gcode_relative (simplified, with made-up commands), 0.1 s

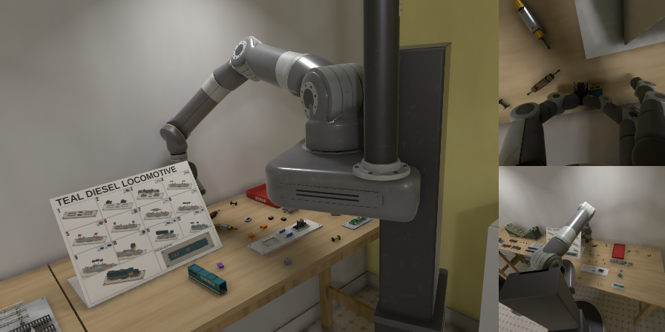R 694 -230 66, 0 1 -100, 61 79 1, 5, tips 0 -16 158, 30 94 176, 0 12 160, -30 104 173. Base. Camera -180 792 596, 48 -83 -29, -87 -48 -9

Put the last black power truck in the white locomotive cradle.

G91 G1 X-9.9 Y-18.6 Z0.0 A0.0 B0.0 C0.0 S0.0
